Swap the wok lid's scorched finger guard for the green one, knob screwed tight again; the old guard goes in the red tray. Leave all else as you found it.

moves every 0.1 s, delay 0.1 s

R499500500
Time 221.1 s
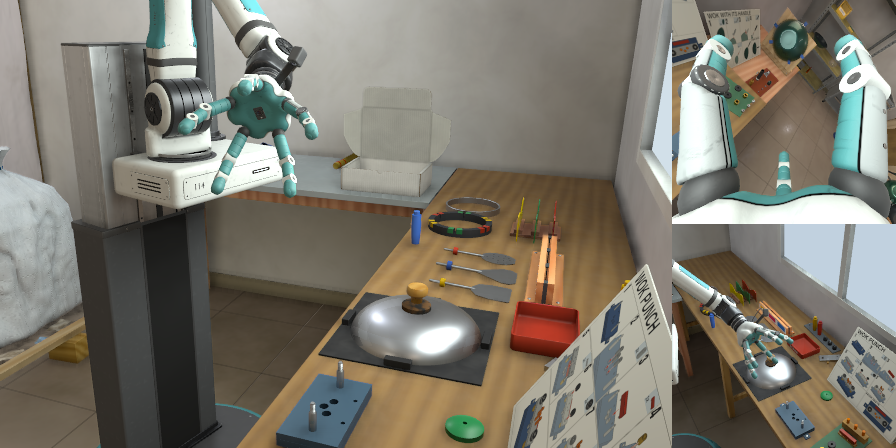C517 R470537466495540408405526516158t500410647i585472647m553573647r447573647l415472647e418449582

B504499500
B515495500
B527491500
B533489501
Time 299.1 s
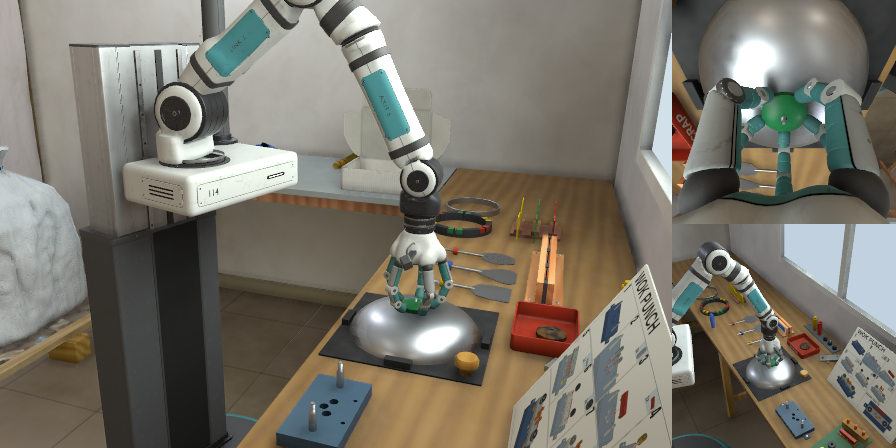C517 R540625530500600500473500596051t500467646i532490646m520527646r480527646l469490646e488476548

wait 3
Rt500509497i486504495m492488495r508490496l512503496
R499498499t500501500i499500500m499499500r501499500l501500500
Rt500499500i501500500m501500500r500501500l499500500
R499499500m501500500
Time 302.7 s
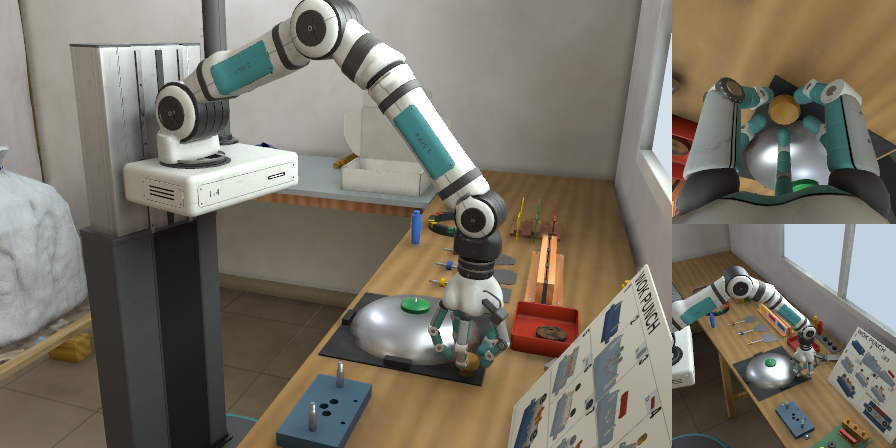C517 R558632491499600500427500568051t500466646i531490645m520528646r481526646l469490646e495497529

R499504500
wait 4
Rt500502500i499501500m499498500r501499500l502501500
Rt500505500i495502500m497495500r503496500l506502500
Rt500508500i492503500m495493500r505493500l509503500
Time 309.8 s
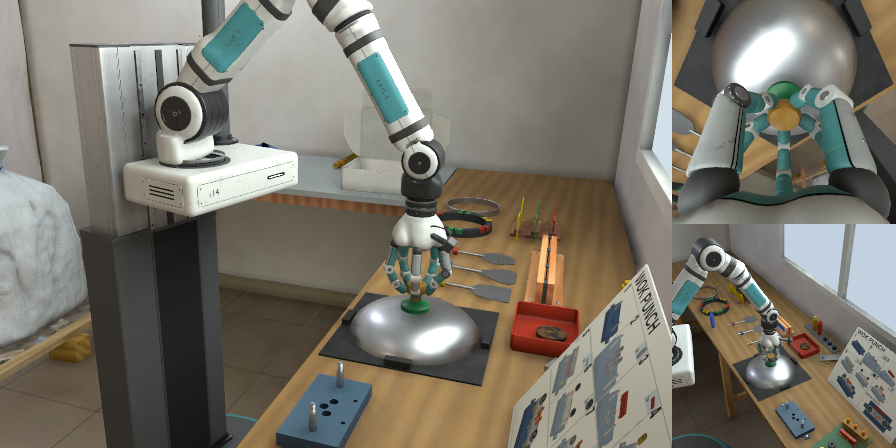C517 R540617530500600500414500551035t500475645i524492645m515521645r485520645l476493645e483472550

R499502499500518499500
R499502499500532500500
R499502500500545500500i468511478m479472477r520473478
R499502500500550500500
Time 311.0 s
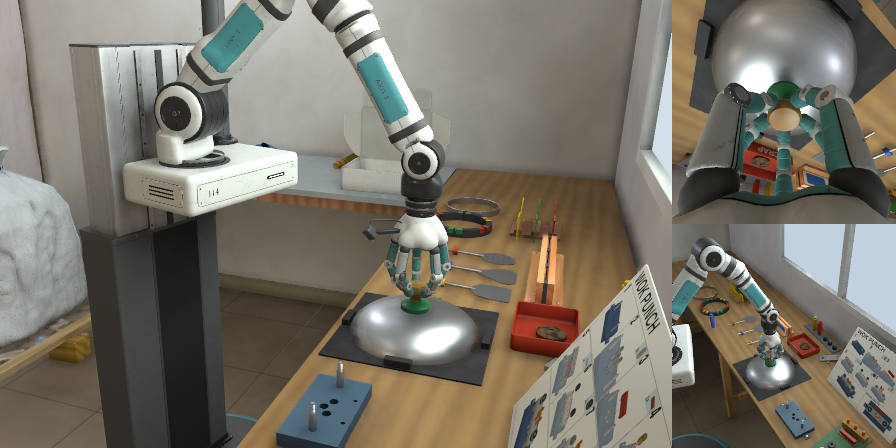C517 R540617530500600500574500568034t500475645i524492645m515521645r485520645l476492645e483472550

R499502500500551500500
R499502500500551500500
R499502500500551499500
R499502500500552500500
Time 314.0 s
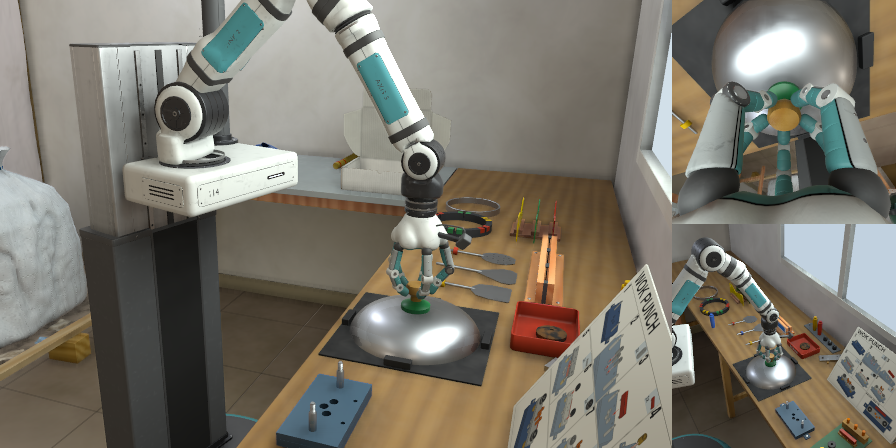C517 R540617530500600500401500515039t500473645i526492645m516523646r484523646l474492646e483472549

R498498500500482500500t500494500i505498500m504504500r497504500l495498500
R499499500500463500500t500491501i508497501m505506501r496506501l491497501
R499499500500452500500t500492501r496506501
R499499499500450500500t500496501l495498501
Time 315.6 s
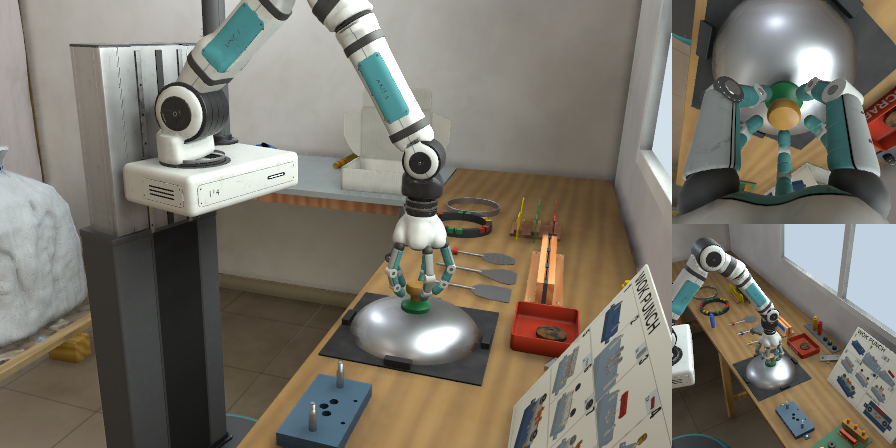C517 R540617530500600500580500440056t500464646i534489646m521529646r479529647l465489647e483472550

R499499500500449500500
R498499500500449500500
R498499500500449500500
R499499499500449500500
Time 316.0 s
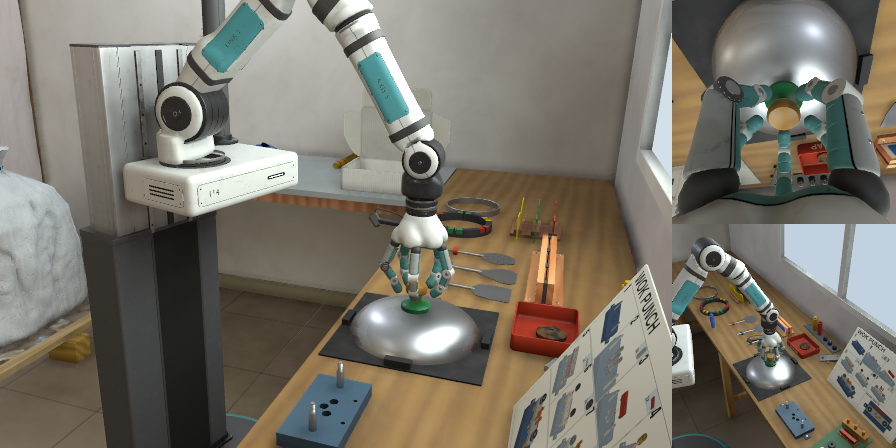C517 R540616530500600500599500514056t500464646i534489646m521529646r479529647l465489647e483472550

R499499499500449500500
R499500500500449500500
R499499500500450500500
R499499500500450500500
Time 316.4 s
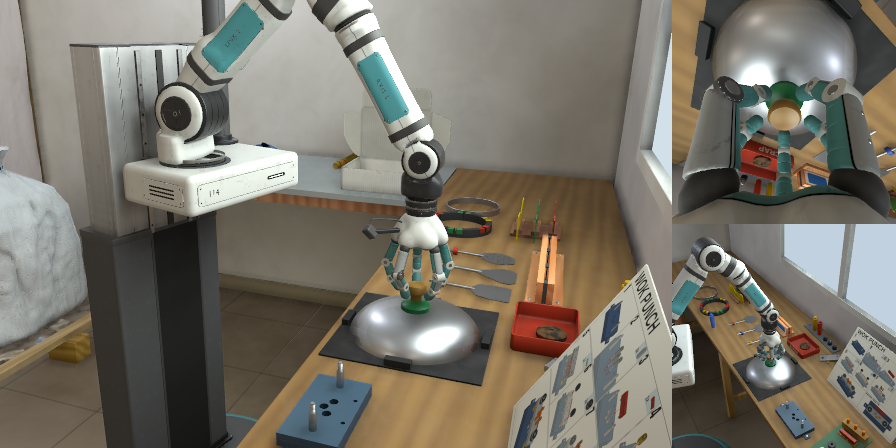C517 R540617530500600500560500580056t500464646i534489646m521529646r479529647l465489647e483472550

R498499500500449500500
R498499500500449500500
R499499500500449500500
R499499500500449500500
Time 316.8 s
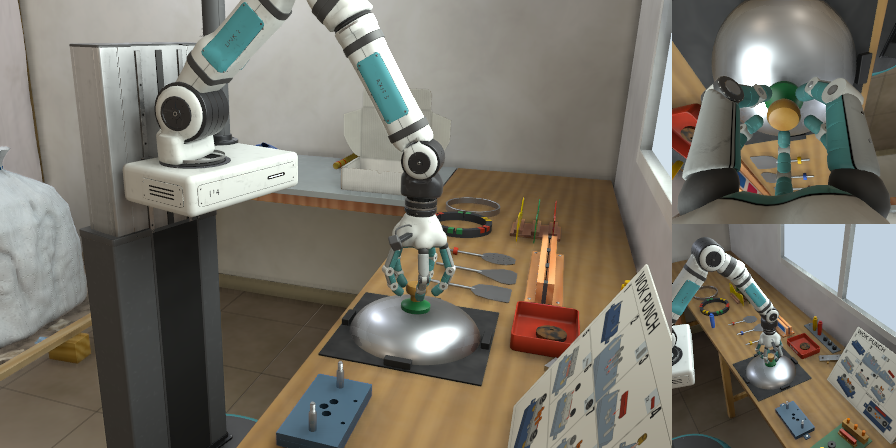C517 R540617530500600500487500599056t500464646i534489646m521529646r479529647l465489647e483471550

R499499500500449500500
R499499500500449500500
R499499499500463500500
R498499499501484500500
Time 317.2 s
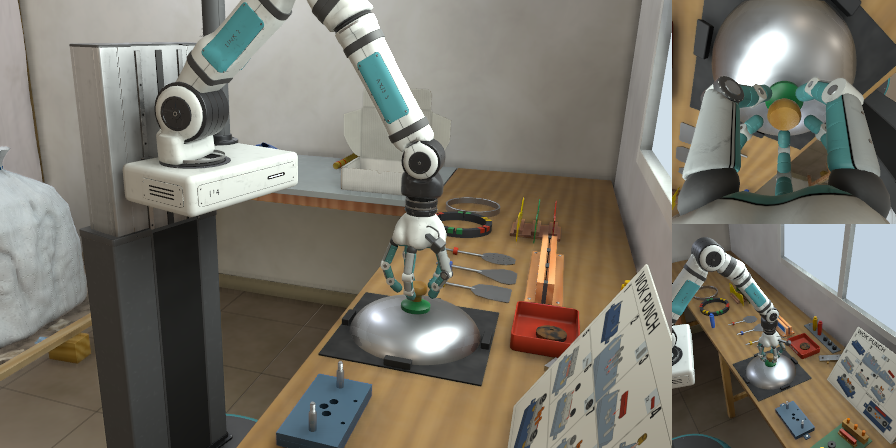C517 R540617530500600500420500561056t500464646i534489646m521529646r479529647l465489647e483472550

hold
R499499500
Rt500499500l501500500
Rt500503500i497501500m498497500r502497500l504501500
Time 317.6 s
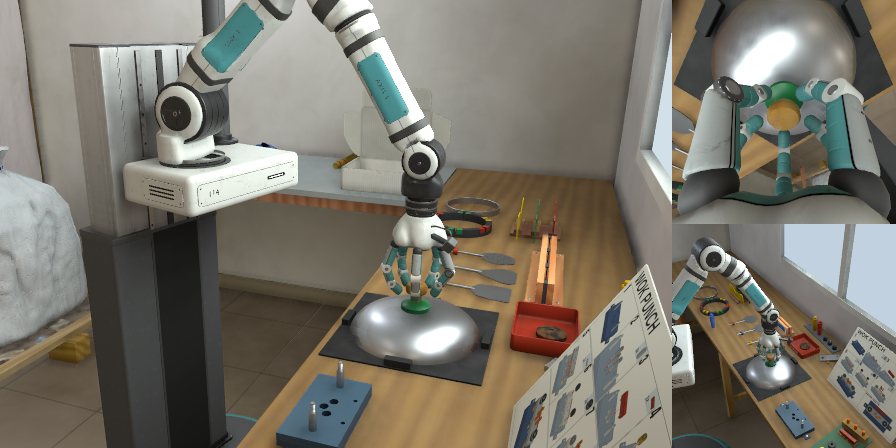C517 R540617530500600501413500549056t500464646i534489646m521529646r479529647l465489647e483472549

R499499500500501499500t500506500i494502500m496495500r504494500l507503500
Rt500510500i491503500m494492500r506491500l510504500
R498499500500501500500t500504500i496501500m497496500r503496500l505502500
R498500500500503500500t500504500i496501500m497496500r503495500l505502500
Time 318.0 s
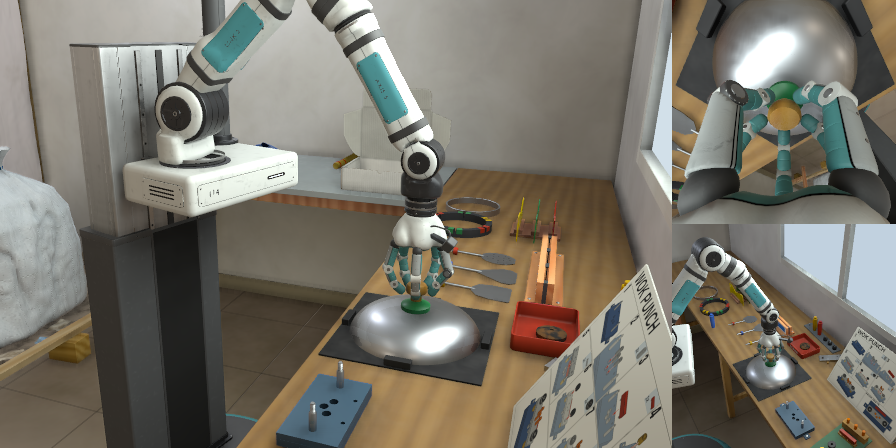C517 R540617530501600501413500550042t500471646i528491646m517523647r483523647l473491647e483472549

R499500499500504500500t500501500i499500500m499499500r501498499l502501499
R499501499500508500500t500511495i485505493m491487493r510487492l516505492
R499501500500514500500t500519491i475509486m484478485r517477484l527508484
R499501500500526500500t500521488i471510482m481475481r519474480l531509480
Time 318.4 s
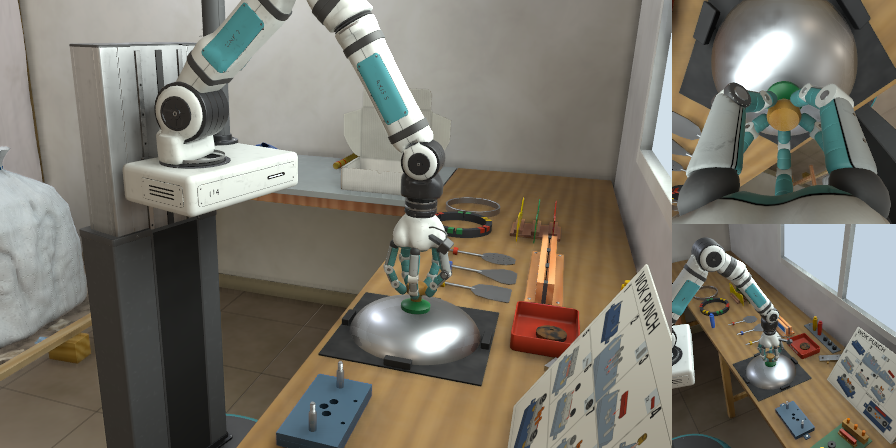C517 R540617530500600501419500558036t500474646i525491646m516521646r485521646l475493646e483472549

R499500499500540500500i471510482m481476481r518474481
R498500499500548500500i472510483l529508482
R498500500500551500500t500519490i473510483m481477482r517475482
R498500500500551500500
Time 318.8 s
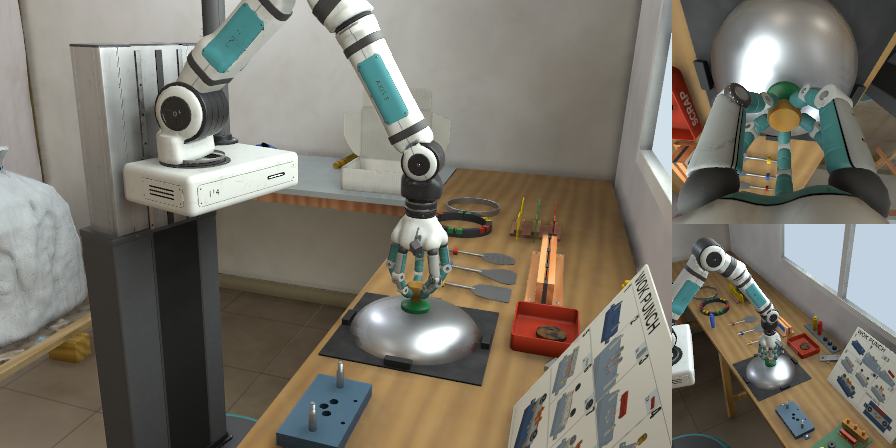C517 R540617530500600500468500595035t500475645i524492645m516520645r486521646l476493645e483472549

R498499500500551500500
R498499500500551500500
R499500500500551500500
R499499500500551500500
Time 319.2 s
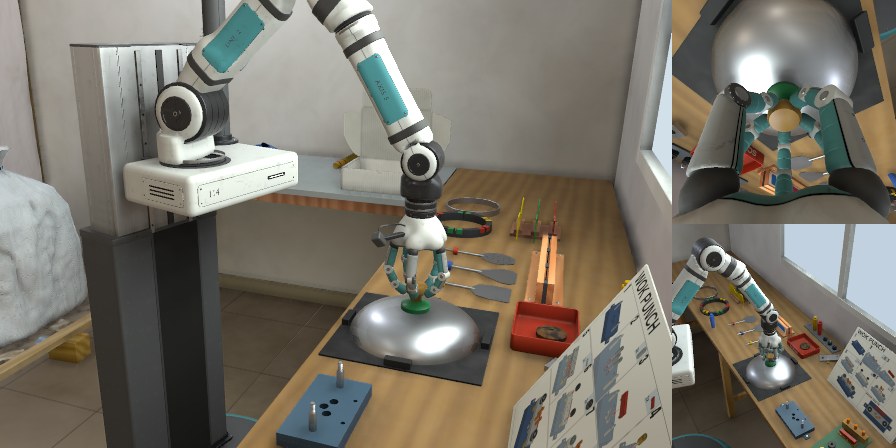C517 R540617530501600500544500590035t500475645i524492645m515520646r485521646l476493646e483472549

R499499500500551500500
R499499500500550500500
R499499500500550500500
R499499500500551500500
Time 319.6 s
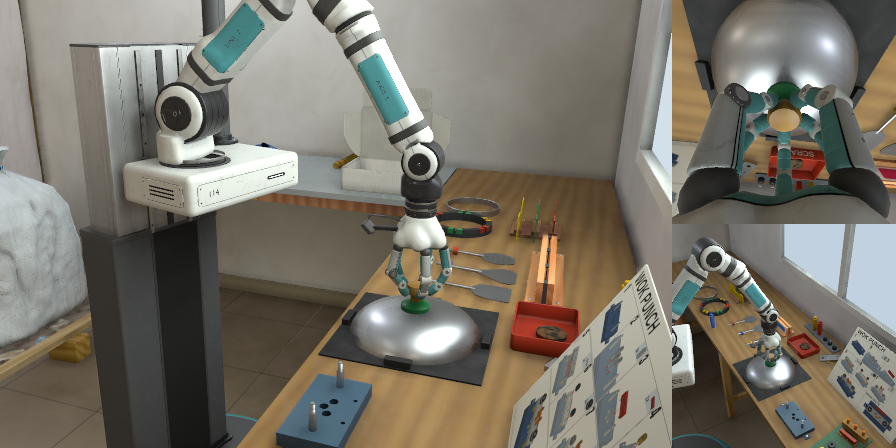C517 R540617530500600499594500533035t500475645i524492645m515520646r485521646l476493646e483472550

R499499500500551500500
R499499500500551500500
R499499500500551500500
R499499500500551500500
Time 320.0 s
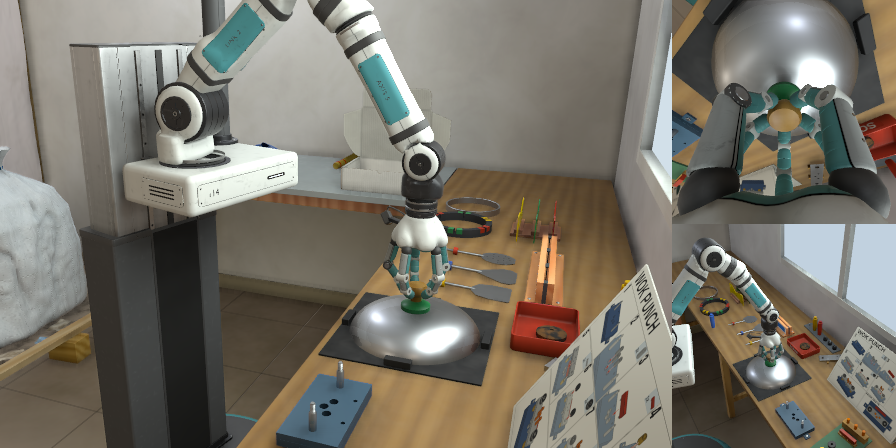C517 R540617530499600500590500457035t500475645i524492645m515520645r485521646l476493646e484472550

R499499500500551499500
R499499500500551499500
R499499500500551500500
R499499500500551500500m481478483l528508483
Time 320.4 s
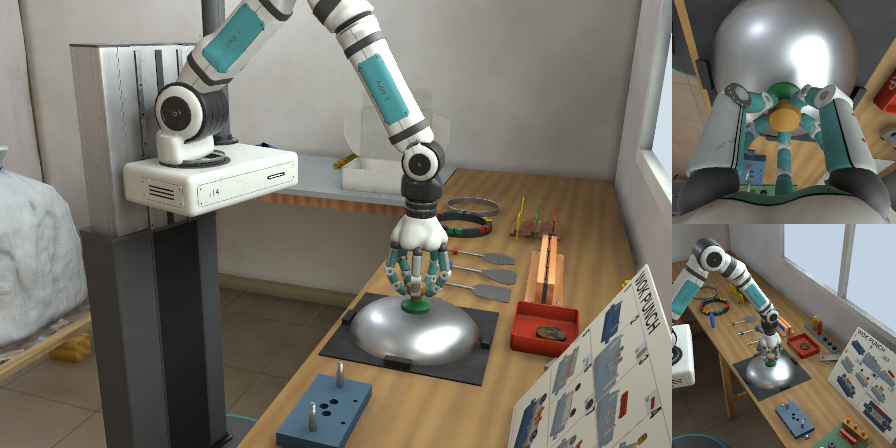C517 R540617530500600500534500406035t500475645i524492645m515520645r485521646l476493646e484472550

R499499500500551500500
R499499499500551499500
R499499499500551499500
R499499500500551500500
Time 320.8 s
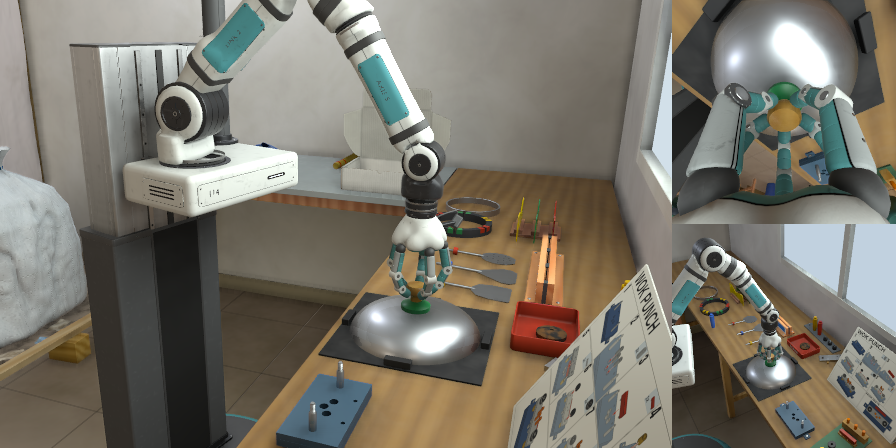C517 R540617530500600500458500409035t500475645i524492645m515520646r485521646l476493646e484472549

R499499500500551500500
R499499500500550500500
R499499500500550500500
R499499500500551500500
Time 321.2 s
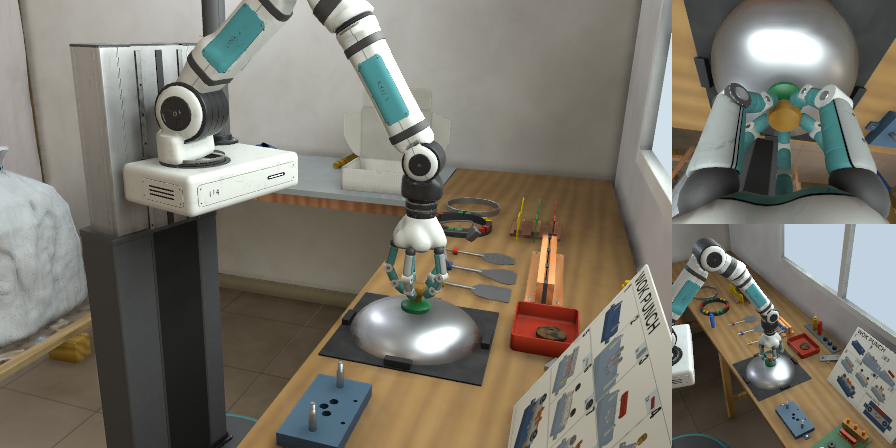C517 R540617530500600501406500465035t500475645i524492645m515520646r485521646l476493646e484472549

R499499500500545500500
R498499500499525500500
hold
R498499500500501500500
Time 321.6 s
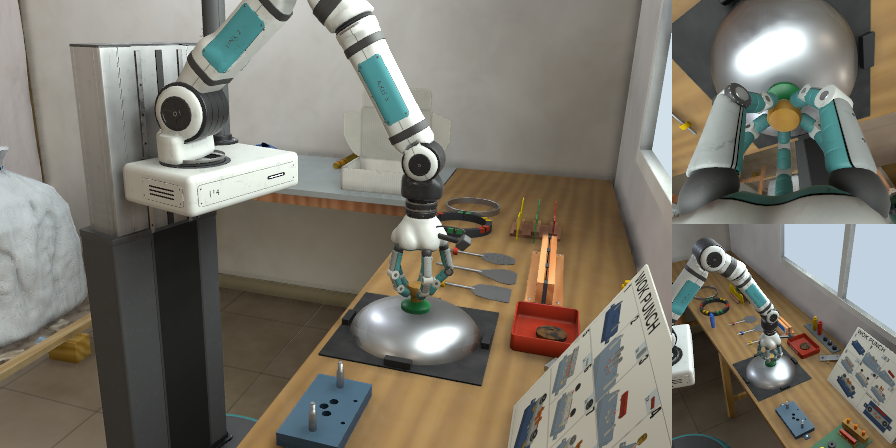C517 R540617530500600500401500516035t500475645i524492645m515520646r485521646l476493646e484472549

hold
hold
R499498499t500513494i482507490m486485490r511483490l519506490
R499498499500499500500t500503499i495502498m497496498r503496498l505501498
Rt500499500i501500500m501500500r500501500l499500500
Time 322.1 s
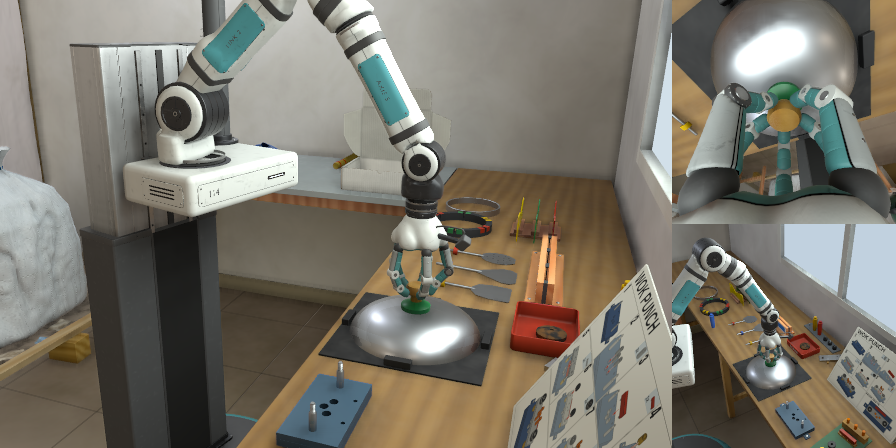C517 R540617530500600500401500516035t500475645i524492645m515521646r485521646l476493646e484472549

R499497500500499500500m501500500
R499498500500497500500t500499500m500500499r500500499
R499498500500491499500i500500499m500500499r500500499l500500499
R499498500500474499500t500497499i503499499m502502499r498502499l497499499
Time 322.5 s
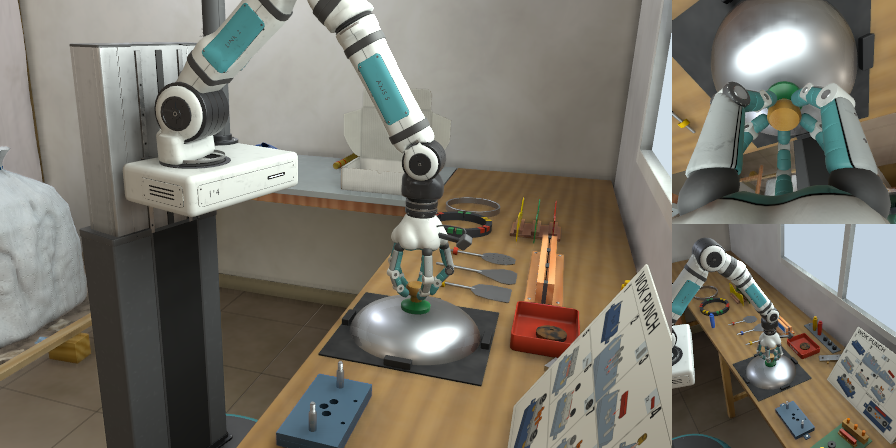C517 R540617530500600500401500511040t500472646i527491646m516522646r484523646l474492646e483472549

R498498500500458500500t500492500i507497500m505507500r495507500l492497500
R499499500500451500500t500491501i508497501m505508501l492497501
R499499499500449500500t500495501i506498501m503505501r497505501
R498499499500449500500
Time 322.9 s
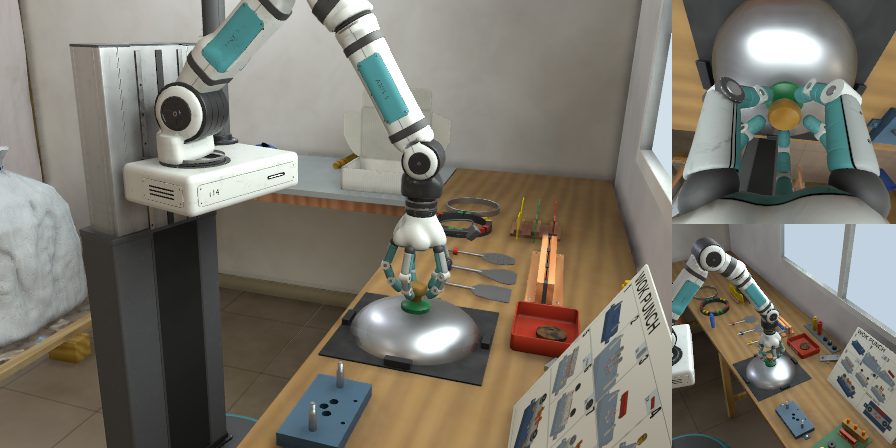C517 R540617530500600500413500450054t500465646i533489646m521528646r479528646l467490646e483472550

R498499500500449500500
R499499500500449500500
R499499500500449500500
R499500500500449500500
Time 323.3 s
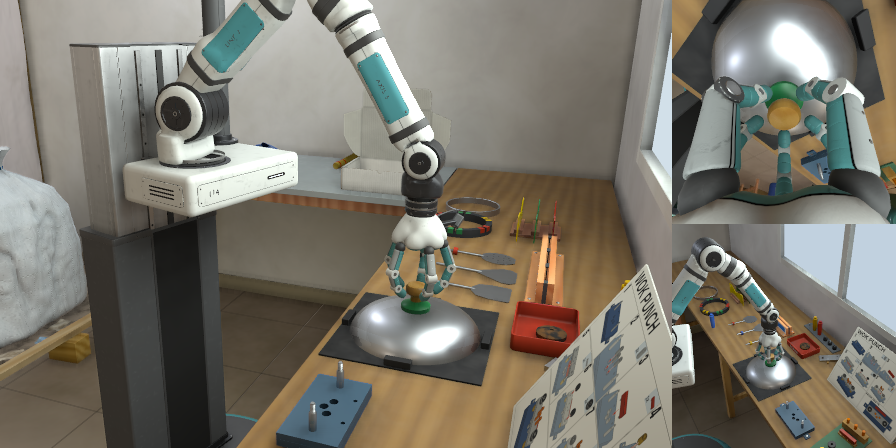C517 R540617530500600500474500403056t500464646i535489646m521529646r479529646l466489647e483472550

R499499500500449500500
R499499500500449500500
R499499500501449500500
R498499500501449500500
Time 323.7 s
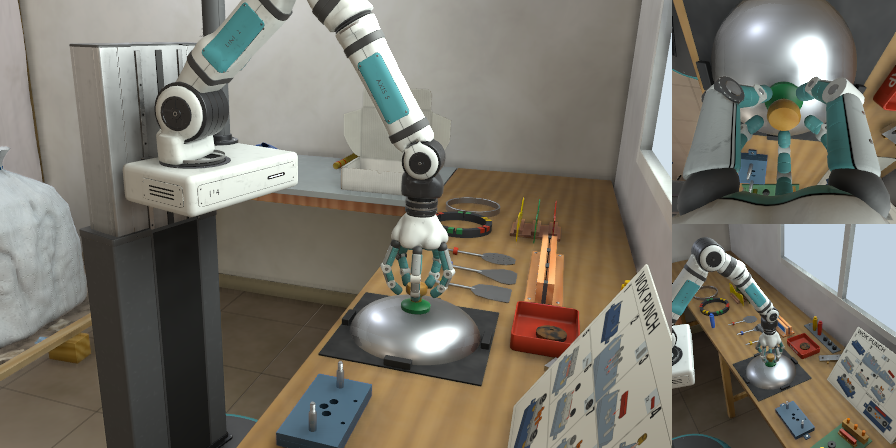C517 R540617530500600500550500413056t500464646i535489646m521529646r479529646l466489647e483472550

R499499499500449500500t500499500
R499499499500449500500
R499499500500450500500
R499499500500450500500
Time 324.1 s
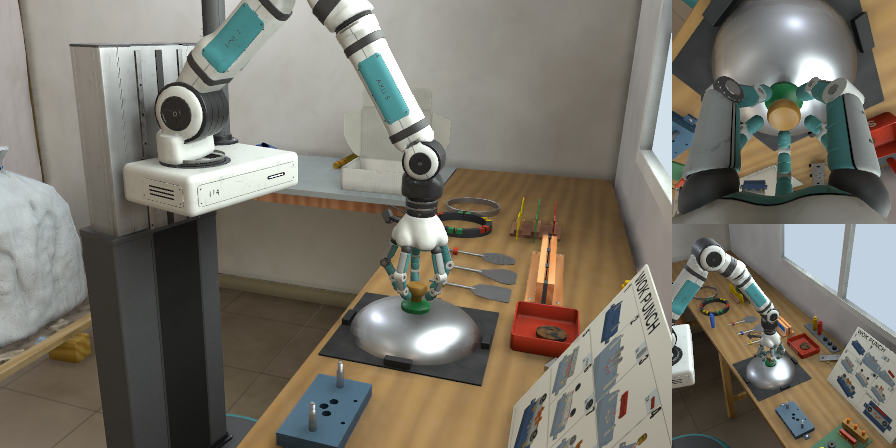C517 R540617530500600500596500474056t500464646i535489646m521529646r479529646l466489647e483472550

R499499500500449500500
R498499500500449500500
R498499500500449500500
R499499500500449500500
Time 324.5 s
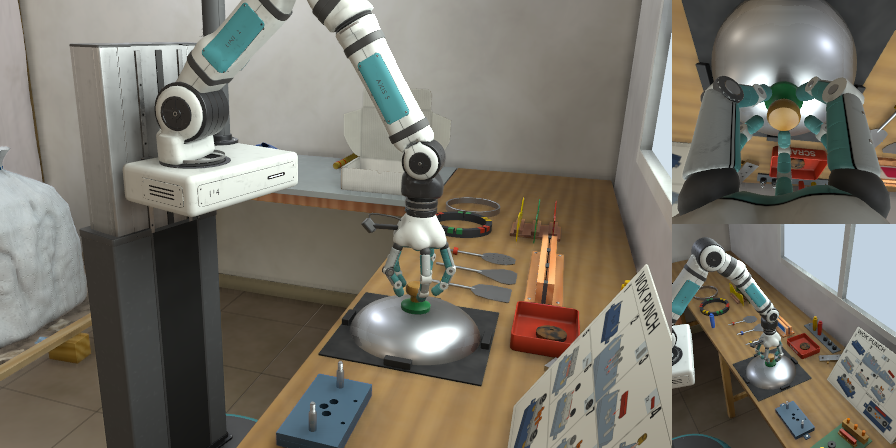C517 R540617530500600500587500549057t500463646i535489646m521529646r479529646l466489647e483472550

R499499500500449500500
R499499500500449500500
R499499499500449500500
R499499499500449500500
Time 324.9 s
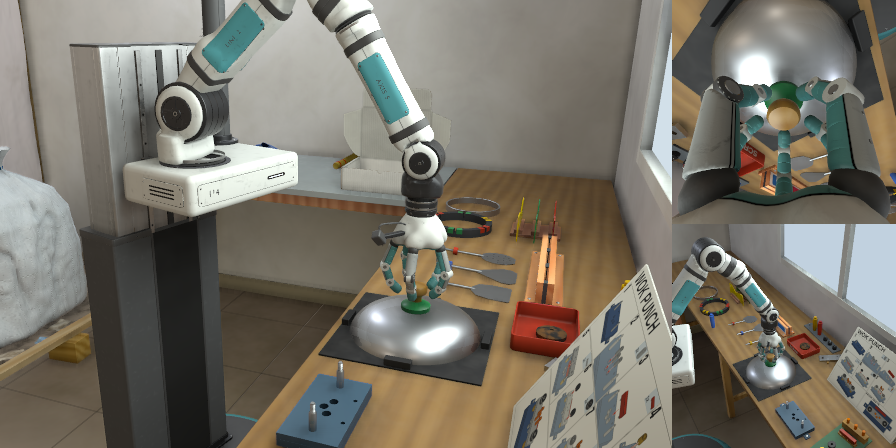C517 R540617530500600500527500596057t500463646i535489646m521529646r479529646l466489647e483472550

R498499500500449500500
R498499500501449500500
R499499500501449500500
R499499500500450499500
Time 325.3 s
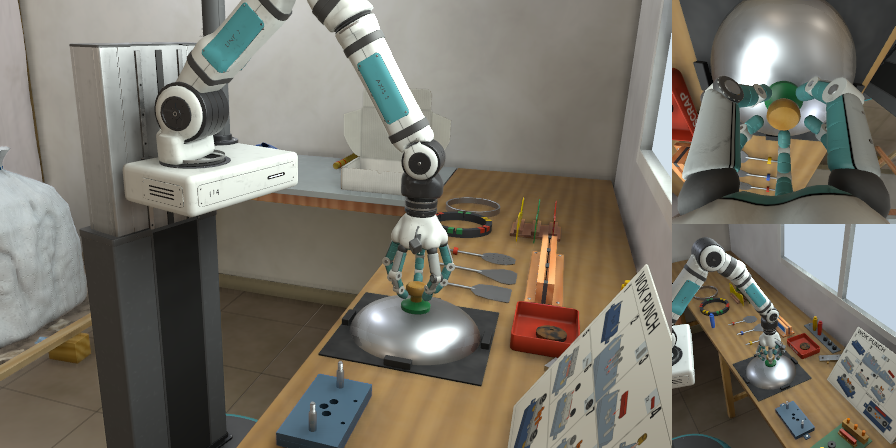C517 R540617530500600500451500587057t500463646i535489646m521529646r479529646l466489647e483472550

R499499500500453499500
R498499500500471500500
R499499499500490500500
hold
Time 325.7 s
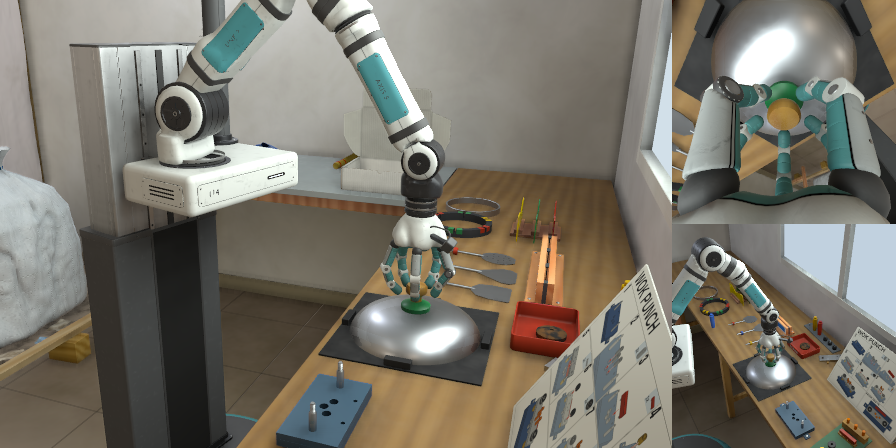C517 R540617530500600500413500549057t500463646i535489646m521529646r479529646l466489647e483472550

hold
R498499500500501500500t500501500m499499500r500499500l502500500
Rt500505500i496501500m497496500r502496500l505501500
R499499500500502500500t500508500i493502500m495493500r505493500l508503500
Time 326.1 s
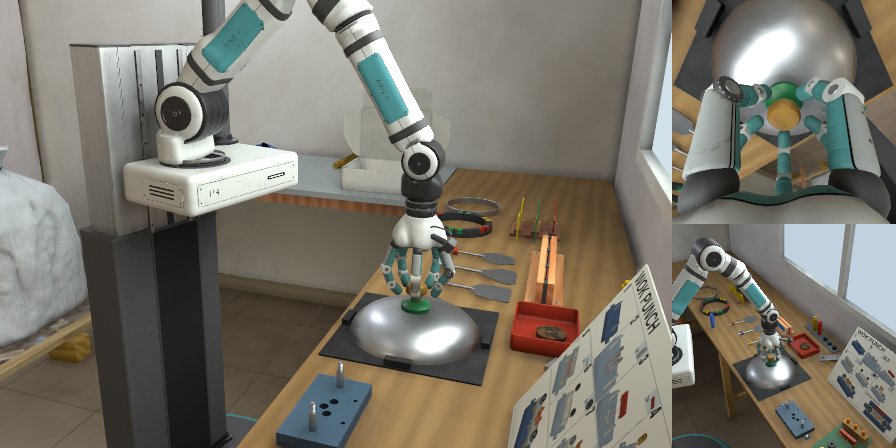C517 R540617530500600500413500549056t500464646i535489646m521529646r479529646l466489647e483472550

Rt500510500i490503500m494492500r506492500
R499500500500503500500t500504500i495502500m497496500r503496500l505502500
R499501500500505500500t500504500i496502500m498496500r503496500l505501500
R499501500500510499500t500503499i496502499m497495498r503496498l505501498
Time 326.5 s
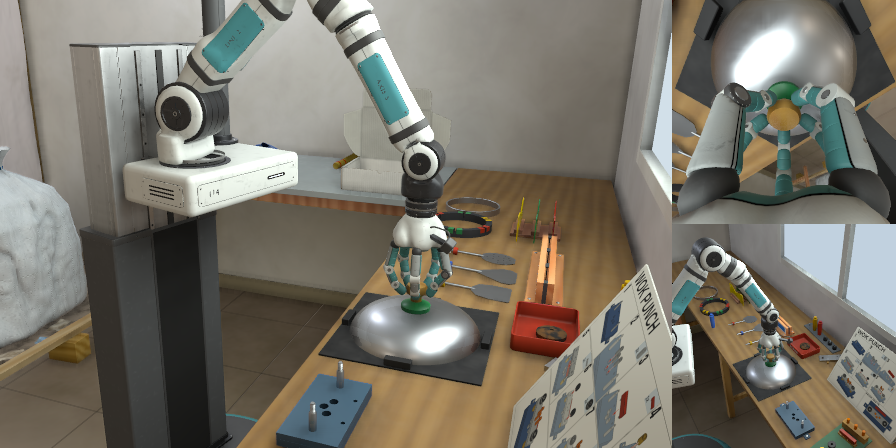C517 R540617530500600500415500552040t500472647i527491646m516523647r484522647l473492647e483472550

R499501500500518499500t500512494i484505492m489485491r510486491l516505491
R498500500500532500500t500519490i474509485m482477483r516478484l526508484
R499500500500544500500t500517491i477508487m484480486r514480487l523507487
R499499500500550500500t500514493i482507490m486483489r511484490l518506490
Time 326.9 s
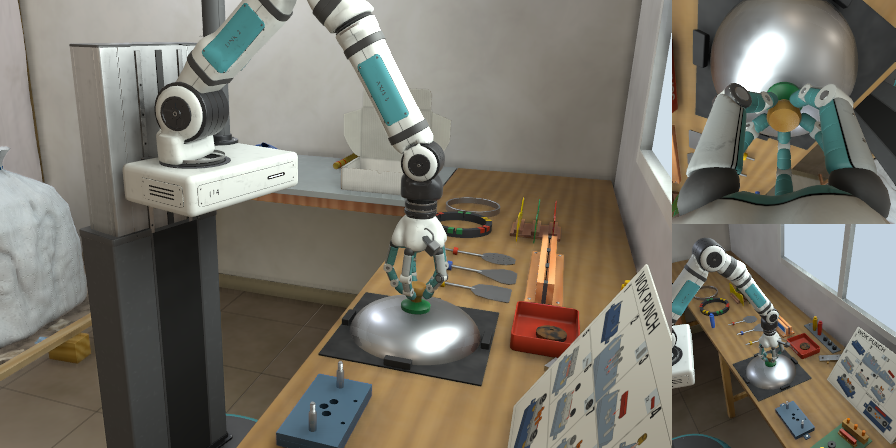C517 R540618530500600500440500580035t500475646i524491645m516521646r485520645l476492645e484472549

R498499500500551500500t500517491i477508487m483480486r514480487l522508487
R498499500500551500500t500520489i474509484m482477483r516478484l526509484
R499499500500551500500
R499499500500551499500m482477483
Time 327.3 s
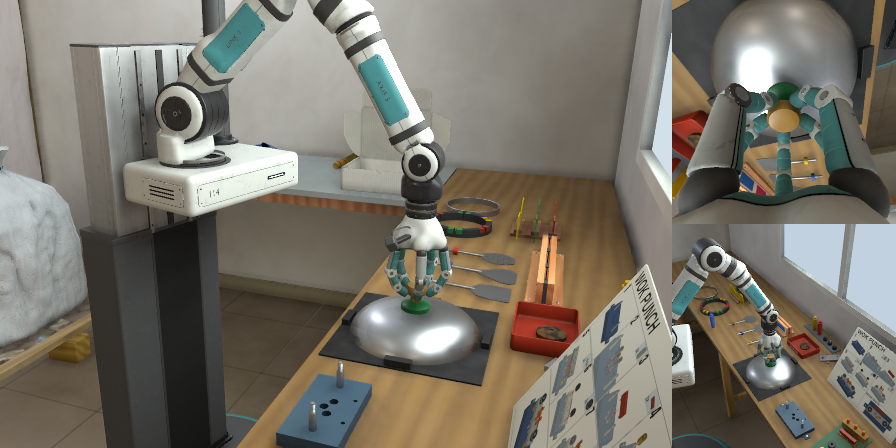C517 R540618530500600500514500599035t500475645i524491645m516521646r485520645l476492645e484472550

R499499500500551499500
R499499500500551500500
R499499500500551500500
R499499500500551500500
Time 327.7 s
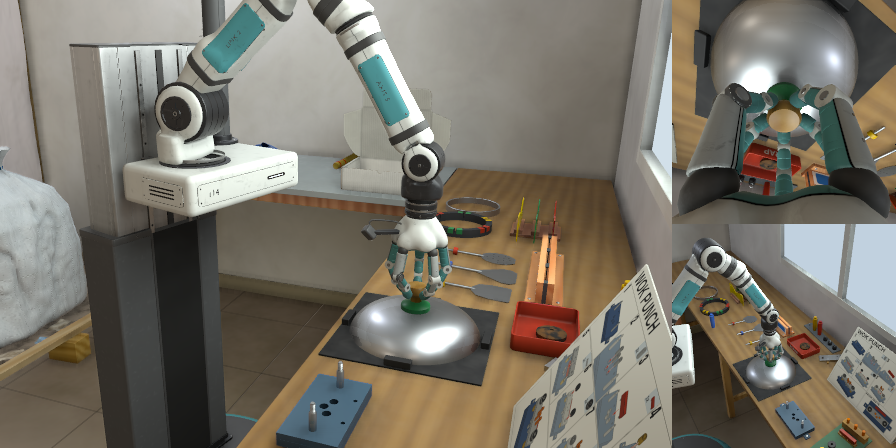C517 R540618530500600500580500560035t500475645i524492645m516521646r485520645l476492645e484472550

R499498500500551500500
R499498500500550499500
R499499500500550499500
R499498500500551500500
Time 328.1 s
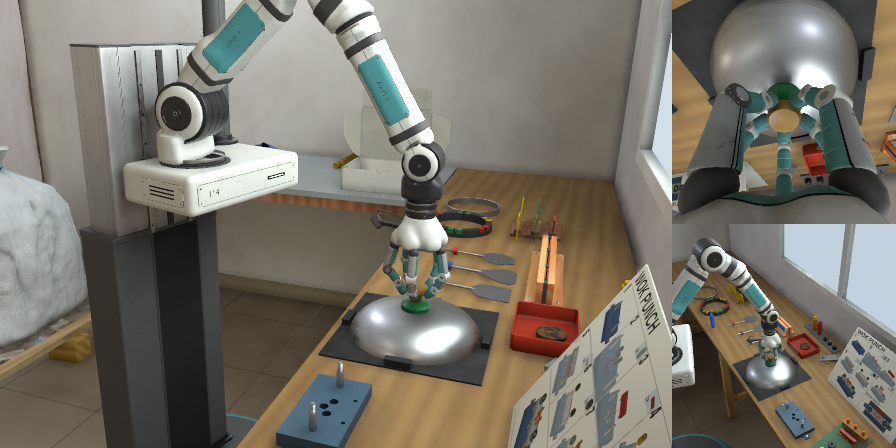C517 R540618530500600500599500487035t500475645i524492645m515521646r485520645l476492645e484472549

R499498500500551500500
R499498500500551500500
R499498499500551500500i474510484m481477482
R499498499500551500500
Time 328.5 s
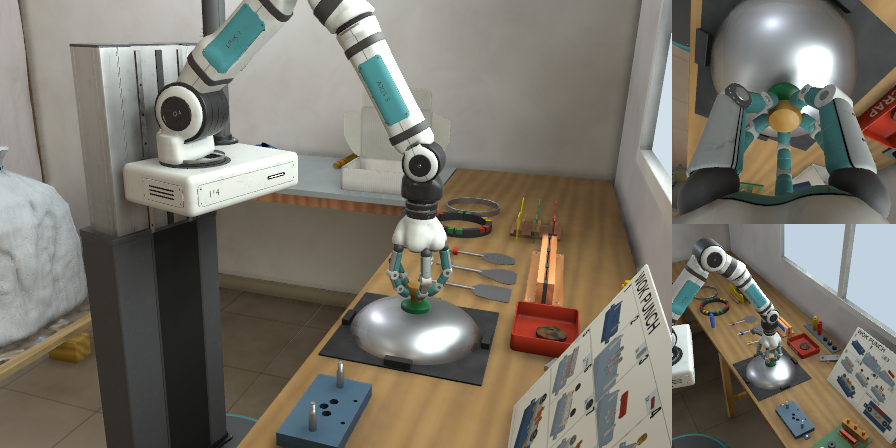C517 R540618530500600500561500421035t500475645i524492645m515521646r485520645l476492645e484472549

R499498500499551500500
R499498500499551500500
R498498500500551500500
R498498499500551500500
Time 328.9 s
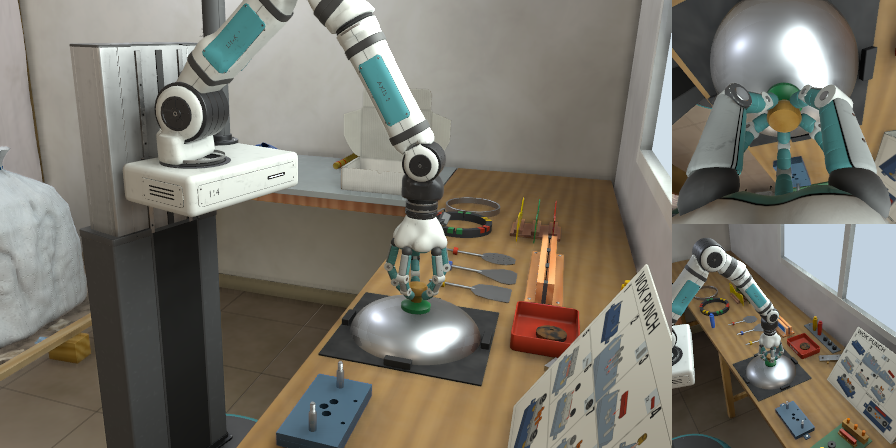C517 R540618530500600500488500401035t500475645i524492645m515521646r485520645l476492645e484472550

R498498500500551500500
R499498500500551500500
R499498500500551500500
R499498500500551500500
